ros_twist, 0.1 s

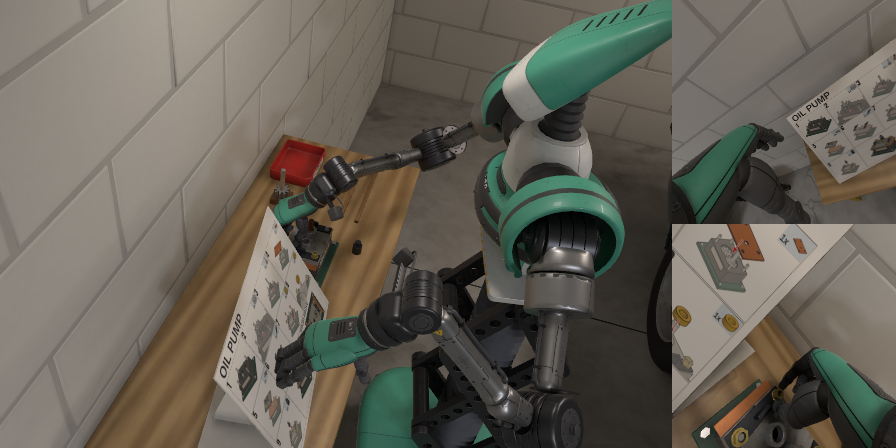R 490 -50 86, 0 1 -100, 98 20 0, 7, tips 12 30 125, 16 61 125, 7 43 75, -10 40 66, -21 39 59. L 372 466 342, 0 0 -100, -100 0 0, 96, tips 15 12 123, 21 -106 124, 4 -106 125, -13 -107 122, -28 -104 102. Base. Camera 390 1023 1132, 0 -74 -67, -99 -9 11

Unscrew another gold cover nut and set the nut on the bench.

right_twist: {linear: {x: 0.000, y: 0.000, z: 0.000}, angular: {x: -0.01, y: 0.02, z: 0.50}}
right_gripper: {position: 0.006}
right_thumb: {thumb_x: -0.001, thumb_y: 0.023, thumb_z: -0.003}
right_index: {index_x: 0.000, index_y: 0.010, index_z: -0.003}
right_middle: {middle_x: 0.000, middle_y: 0.000, middle_z: 0.000}
right_ring: {ring_x: 0.000, ring_y: 0.000, ring_z: 0.000}
right_little: {little_x: 0.000, little_y: 0.000, little_z: 0.000}
left_twist: {linear: {x: 0.000, y: 0.000, z: 0.000}, angular: {x: 0.00, y: 0.00, z: 0.00}}
left_gripper: {position: 0.096}
left_thumb: {thumb_x: 0.000, thumb_y: 0.000, thumb_z: 0.000}
left_index: {index_x: 0.000, index_y: 0.000, index_z: 0.000}
left_middle: {middle_x: 0.000, middle_y: 0.000, middle_z: 0.000}
left_ring: {ring_x: 0.000, ring_y: 0.000, ring_z: 0.000}
left_little: {little_x: 0.000, little_y: 0.000, little_z: 0.000}
cmd_vel: {linear: {x: 0.000, y: 0.000}, angular: {z: 0.00}}
